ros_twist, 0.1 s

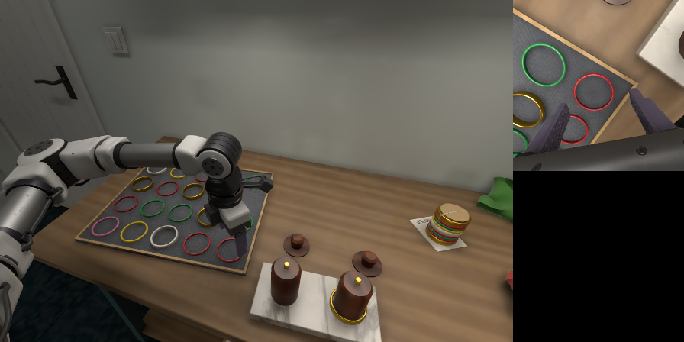R 613 -146 71, 2 -1 -100, -63 -78 0, 79. Base. Camera 285 -335 538, 75 29 -60, 34 -94 -2

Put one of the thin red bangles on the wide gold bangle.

twist: {linear: {x: 0.007, y: 0.008, z: -0.022}, angular: {x: 0.05, y: 0.05, z: -0.07}}
gripper: {position: 0.079}
cmd_vel: {linear: {x: 0.000, y: 0.000}, angular: {z: 0.00}}
